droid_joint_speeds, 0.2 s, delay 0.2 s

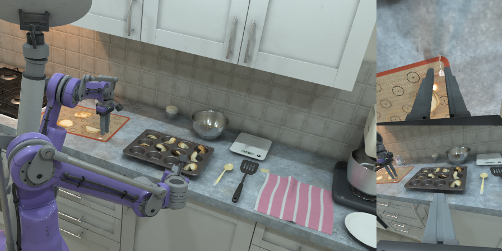R joints -7 -10 114 75 59 106, 386 77 1078, 37 88 -28, 86 -44 -26, 0. L joints 57 19 105 6 83 74, 263 622 946, 2 4 -100, -75 -66 -4, 19. Torso joints 275. Camera -83 -917 1792, 40 80 -44, 91 -38 13

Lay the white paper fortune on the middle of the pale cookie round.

[0.00, 0.00, 0.00, 0.00, 0.00, 0.00, 1.00, -0.04, 0.07, 0.16, 0.00, 0.04, 0.17, 0.76, 0.000]
